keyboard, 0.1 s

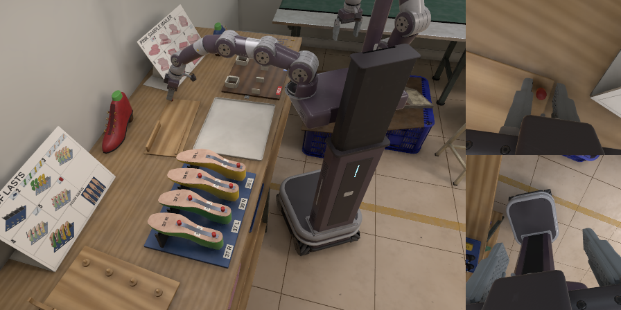R 492 836 1473, 0 100 0, 97 0 25, 94. L -362 1055 1347, -37 93 1, 2 -1 100, 27. Base. Camera 1946, -3 75 66, 100 4 0

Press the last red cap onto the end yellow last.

L> f4
